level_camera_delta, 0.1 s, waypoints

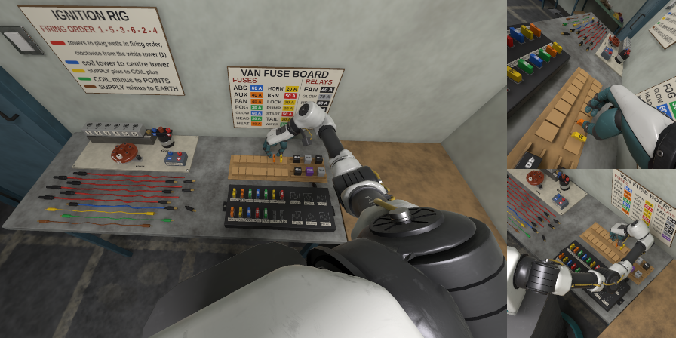R 86 644 523, -1 100 -1, -100 -1 4, 16, tips 15 31 125, 24 62 126, 7 62 125, -10 41 66, -22 39 60. Base. Head -25 55. Camera 720, 0 82 57, 100 0 0

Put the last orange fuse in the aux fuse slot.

R503515511501501499501t500500500i500501500m500500500r500500500l500500500 B500500500 E499499
